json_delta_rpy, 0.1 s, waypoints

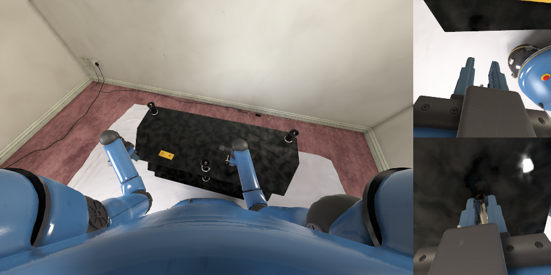R 426 -166 471, 0 2 -100, -97 25 1, 19. L 422 425 563, 0 -6 -100, -43 -90 5, 25. Base. Head 0 58. Camera 98 0 1318, 52 0 -85, 0 -100 0

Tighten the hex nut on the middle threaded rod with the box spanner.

{"right": {"position": {"x": 8.7, "y": 44.2, "z": 34.9}, "rotation": {"roll": 12.9, "pitch": -1.1, "yaw": 4.2}, "grip": 0.08}, "left": {"position": {"x": 38.9, "y": -87.0, "z": 10.2}, "rotation": {"roll": -11.1, "pitch": 1.8, "yaw": 6.5}, "grip": 0.34}, "base": {"forward": -0.2, "left": -0.2, "turn_left": 0.0}, "head": {"pan": 0.9, "tilt": 0.0}}
